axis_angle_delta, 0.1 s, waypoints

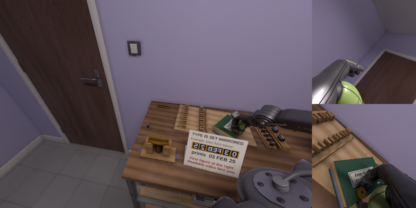R 242 -650 71, -1 0 -100, 72 -69 0, 25, tips 11 26 124, 24 67 125, 6 66 125, -10 40 61, -22 39 55. L 339 378 493, 75 -65 13, -57 -73 -38, 96, tips 15 12 123, 21 -106 124, 4 -106 125, -13 -107 122, -28 -104 102. Base. Head -33 36. Camera 92 -48 574, 68 -44 -59, -54 -84 0

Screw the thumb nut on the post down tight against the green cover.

right position: 0.1 0.0 -0.2; rotation: 0.17 0.00 0.98 1.4; gripper: 1.8; thumb: 0.4 0.4 0.0; index: 0.0 -0.5 0.0; middle: 0.0 -0.5 0.0; ring: 0.0 0.1 0.6; little: 0.1 0.0 0.5
left position: 0.0 0.0 0.0; rotation: -0.18 0.97 0.14 0.1
base: 0.0 0.0 0.0
head: 0.2 -0.1
